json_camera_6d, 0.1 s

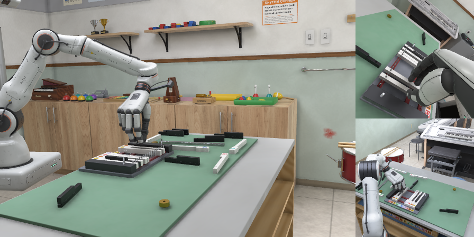R -146 79 1362, 7 99 12, -41 14 -90, 19, tips 21 46 177, 34 86 178, 9 87 178, -14 57 94, -30 56 84. Base. Camera 387, -4 -98 -17
{"arm": {"position": [-0.146, 0.079, 1.362], "rotation": [0.910, -0.014, -0.415, -0.409, 0.136, -0.902], "gripper": 0.019, "thumb": [0.021, 0.046, 0.177], "index": [0.034, 0.086, 0.178], "middle": [0.009, 0.087, 0.178], "ring": [-0.014, 0.057, 0.094], "little": [-0.030, 0.056, 0.084]}, "base": [0.000, 0.000, 0.000]}

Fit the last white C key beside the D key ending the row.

{"arm": {"position": [-0.141, 0.071, 1.359], "rotation": [0.922, -0.018, -0.387, -0.381, 0.136, -0.915], "gripper": 0.029, "thumb": [0.021, 0.039, 0.177], "index": [0.034, 0.093, 0.178], "middle": [0.009, 0.093, 0.178], "ring": [-0.014, 0.057, 0.093], "little": [-0.030, 0.055, 0.084]}, "base": [0.000, 0.000, 0.000]}
